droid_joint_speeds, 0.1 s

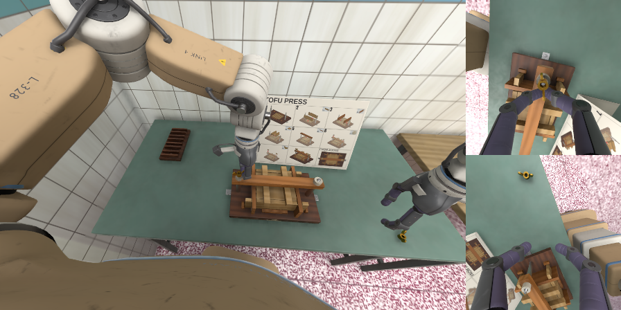R joints 121 50 -123 123 -72 11 -6, 330 -332 178, 0 0 -100, -96 27 0, 39, tips 0 -28 146, 0 28 147. L joints 109 -4 -115 89 -64 18 29, 374 53 150, 0 0 -100, 90 44 0, 0, tips 0 8 145, 0 -6 145. Torso joints 533. Base. Head 14 52. Camera 92 16 596, 60 15 -79, 25 -97 0

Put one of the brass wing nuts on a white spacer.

[0.02, 0.00, 0.01, 0.01, -0.01, 0.02, 0.00, 0.69, 0.000, 0.000, 0.000, 0.000, 0.000, 0.000, 0.15, -0.04, -0.17, 0.09, 0.23, 0.10, -0.59, 1.00, 0.000, 0.000, 0.000, 0.000, 0.000, 0.000, -0.007, 0.000, 0.000, 0.00, 0.00, 0.00]
